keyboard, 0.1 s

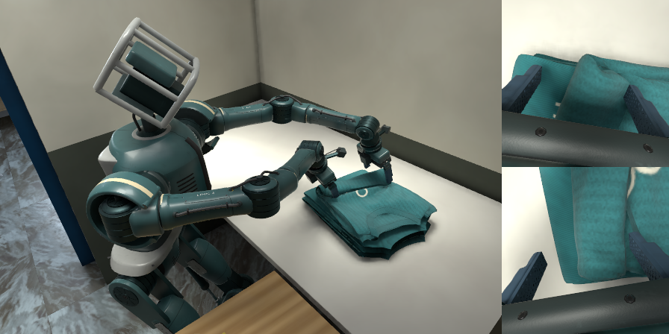R 192 732 1014, 29 88 38, 45 22 -86, 100. L 386 739 1076, 29 94 17, 45 2 -89, 100. Base. Camera 1640, -5 53 84, 100 9 0

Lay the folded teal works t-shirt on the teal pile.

R> a1 r2 w3 i1 z4 L> a2 w3 i1 z3
